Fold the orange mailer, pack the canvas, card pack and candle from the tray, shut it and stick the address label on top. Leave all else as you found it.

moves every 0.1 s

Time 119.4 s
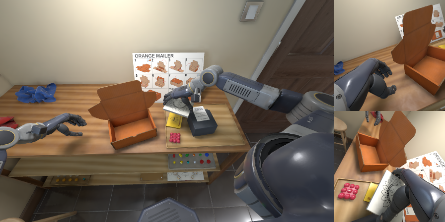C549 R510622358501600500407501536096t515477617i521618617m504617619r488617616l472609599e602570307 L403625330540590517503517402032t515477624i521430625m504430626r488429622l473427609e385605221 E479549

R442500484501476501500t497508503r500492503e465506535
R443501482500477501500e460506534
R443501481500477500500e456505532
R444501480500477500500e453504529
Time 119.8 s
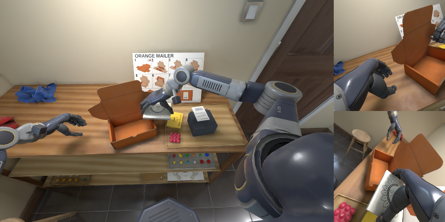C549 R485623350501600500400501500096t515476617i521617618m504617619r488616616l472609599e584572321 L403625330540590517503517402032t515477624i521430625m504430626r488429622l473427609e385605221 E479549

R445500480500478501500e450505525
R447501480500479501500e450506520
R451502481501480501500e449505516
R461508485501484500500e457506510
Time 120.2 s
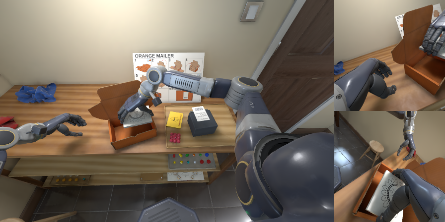C549 R462624342500600500405500469096t515476617i521617618m504617619r488616616l472609599e563574331 L403625330540590517503517402032t515477624i521430625m504430626r488429622l473427609e386605221 E479549

R475517490500490500500e470510504
R488517495500495501500
R497508498t498509503i499486505m501494501r501492503
hold
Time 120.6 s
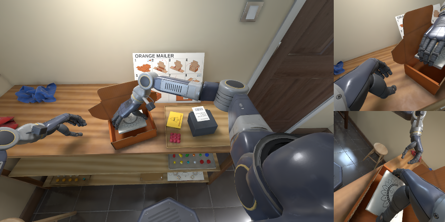C549 R457629340500600500407500463096t515476617i521617618m504617619r488616616l472609599e554577332 L403626330540590517503517402032t515477624i521430625m504430626r488429622l473427609e386605221 E479549

hold
hold
hold
R499512500
R498524501
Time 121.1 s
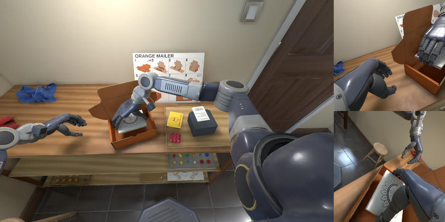C549 R457631341500600500407500463096t516476617i521617618m504617619r488616616l472609599e554578332 L403626330540590517503517402032t515477624i521430625m504430626r488429622l473427609e386605221 E479549

R499529502r500491503
R499527504e493512498
R499526504
R499524504
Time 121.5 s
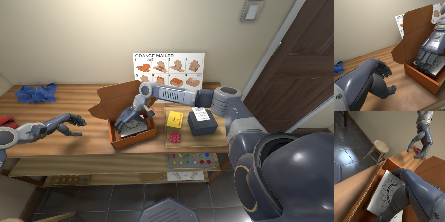C549 R456643342500600500407500463096t516476617i521617618m504617619r487616617l472609599e552584330 L403625330540590517503517402032t515477624i521430625m504430626r488429622l473427609e386605221 E479549

R500520503
R500517502
R500513500
R501510500t495509503i500486505r501491504
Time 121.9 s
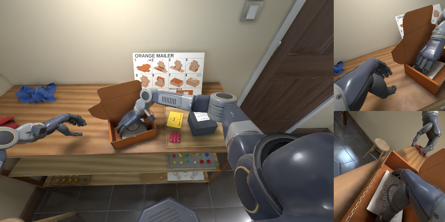C549 R455651343500600500407500463096t516476617i521617618m504617619r487616617l472609599e550589329 L403625330540590517503517402032t515477624i521430625m504430626r488429622l473427609e386605221 E479549

R501505499
R501502499
Rm500494502r501489504
hold
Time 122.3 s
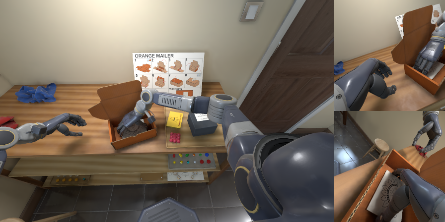C549 R455653344499600500407499463096t516476617i521617618m504616619r488615617l472609599e550590328 L403625330540590517503517402032t515477624i521430625m504430626r488429622l473427609e385605221 E479549

Rt501507503i500489504m500495502r501491503
Rt498502501i500497502m500499501r500497501
Rt498500499i500501499m500501499r500501499l500501499
Rt499498498i500502498m500503498r500503498l500502498
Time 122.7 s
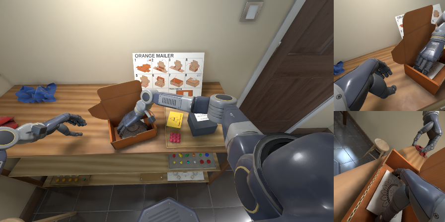C549 R455653344499600500407499463096t517474616i521619617m504618618r488617616l472609599e550590328 L403625330540590517503517402032t515477624i521430625m504430626r488429622l473427609e385605221 E479549

Rt499497497i500503497m500503497r500503498l500504497
Rt496496497i500504497m500504497r500504497l500505497
Rt498492492i500508493m500510492r500510492l498513487
Rt500494494i500506495m500508494r500509492l498511489
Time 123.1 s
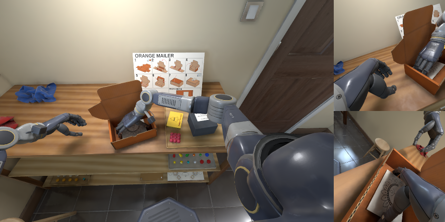C549 R455653343500600500407500463096t514468612i521624612m504623614r488622612l472616594e550590328 L403625330540590517503517402032t515477624i521430625m504430626r488429622l473427609e386605221 E479549

Rm500505497l498508492
Rt501500500m500501500
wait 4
R501498499
R501489499e500491503
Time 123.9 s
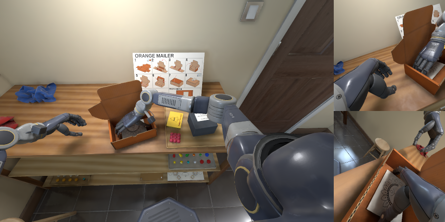C549 R455653343500600500407500463096t515466608i521627609m504628610r488628607l470623586e550589328 L403625330540590517503517402032t515477624i521430625m504430626r488429622l473427609e386605221 E479549

R501477499
R502467497
R503461494
R504457492e507478506
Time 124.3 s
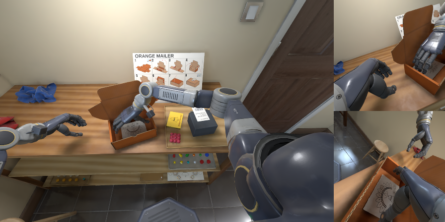C549 R456640342500600500407500463096t515466608i521627609m504628610r488628607l470623586e552583330 L403626330540590517503517402032t515477624i521430625m504430626r488429622l473427609e386605221 E479549

R507456492500501500500e510477505
R518460499500507500500e520478502
R531467508500514500500e533482497
R545481515499521500500e546487490
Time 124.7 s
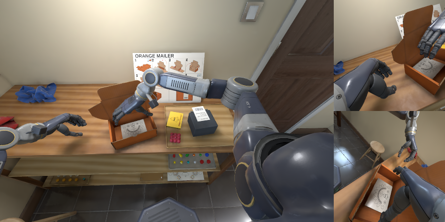C549 R463623342500600501404500473096t515466608i521627609m504628610r488629607l470623586e562573331 L403626330541590517503517402032t515477624i521430625m504430626r488429622l473427609e386605221 E479549

R554494518499526500500e555492482
R557499518500527500500e553496477
R556500518500527500500e548496474
R553500517500527500500e542493473
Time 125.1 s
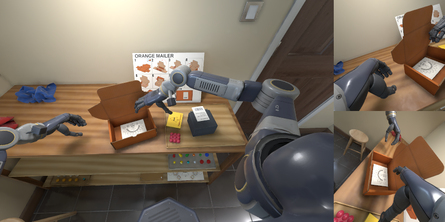C549 R486621351500600500401500513096t515466608i521627609m504628610r488629607l470623586e585570321 L403625330540590517503517402032t515477624i521430625m504430626r488429622l473427609e385605221 E479549

R548500516500527500500e535491474
R539499514500527500500e524488480
R529499512500527499500
R520498509500528499500
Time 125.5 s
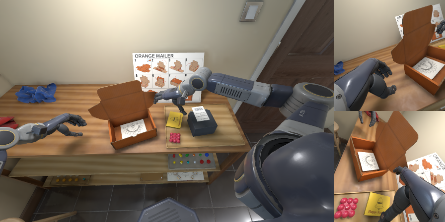C549 R504621357500600500414500552096t515466608i521627609m504628610r488629607l470623586e597566312 L403625330540590517503517402032t515477624i521430625m504430626r488429622l473427609e385605221 E479549

R513498507500528500500
R507499505500527500500
R503499504500527500500e492494509
R500498504500528500500
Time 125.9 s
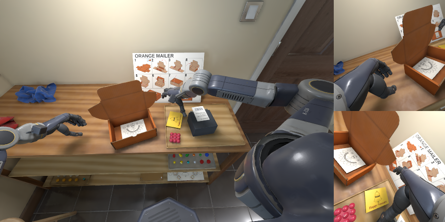C549 R508621360500600500443500582096t515466608i521627609m504628610r488629607l470623586e597562312 L403625330540590517503517402032t515477624i521430625m504430626r488429622l473427609e385605221 E479549

R500497504500528500500
R500497504500528500500
R500499503500528500500
R500499503500527500500e478499517
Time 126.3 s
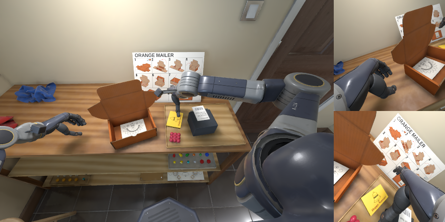C549 R508620362500600500481500598096t515466608i521627609m504628610r488629607l470623586e590562318 L403624330540590517503517402032t515477624i521430625m504430626r488429622l473427609e385605221 E479549

R500501504500527500500
R500509504500525500500
R500520502500521500500
R501531501500513500500e485516507
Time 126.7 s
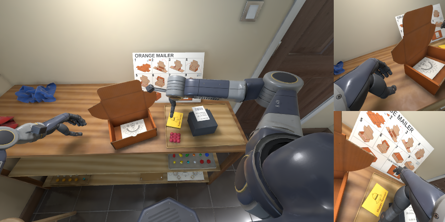C549 R508623364500600500515500599096t515466608i521627609m504628610r488629607l470623586e581566325 L403625330540590517503517402032t515477624i521430625m504430626r488429622l473427609e385605221 E479549

R501536500e493517502
R501524499e497512500
hold
hold
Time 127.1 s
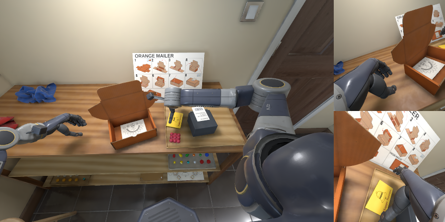C549 R508635364500600500522500597096t515466608i521627609m504628610r488629607l470623586e579571325 L403625330540590517503517402032t515477624i521430625m504430626r488429622l473427609e385605221 E479549

R500499499
R500501499t500503503i500496503m500496503r500496504l502496505
R501511500t500506505i500490508m500490508r500490508l502495505
R501522501i500495504m500495504r500494504l501495505
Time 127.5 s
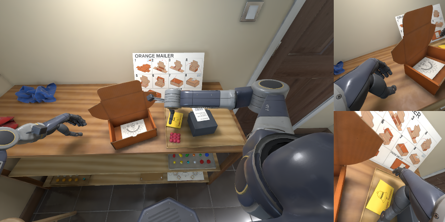C549 R508638364500600500522500598096t515470612i521621615m504622616r488622612l471618591e579572325 L403625330540590517503517402032t515477624i521430625m504430626r488429622l473427609e385605221 E479549

R501525501i500495504m500495504r500494504l501496504e498513499
R501523500i500497502m500497502l500497503e496510500
R501518499t500501501e497507500
R501514499t500502501
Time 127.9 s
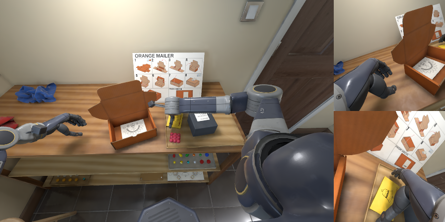C549 R508648365500600500522500598096t515473614i521617617m504618618r488618614l472615594e578577324 L403625330540590517503517402032t515477624i521430625m504430626r488429622l473427609e385605221 E479549

R501512499t500503502
R501511499t500501500i500499500m500499500
R501507499t500506503i500496502m500497501
Rt500502501i499500500m499500500
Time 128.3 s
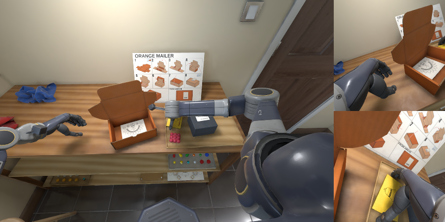C549 R508652364500600500522500598096t515477616i521615618m504616619r488618615l472615594e577579324 L403625330540590517503517402032t515477624i521430625m504430626r488429622l473427609e385605221 E479549

Rt500507503i500498501m500499500
Rt500499500i500502499m500501500
Rt500500501i500498502m500497503r500496503l500496503
R500499500t500508505i500491506m500490507r500488507l500489508
Rt500510506i500489507m500488506r500488506
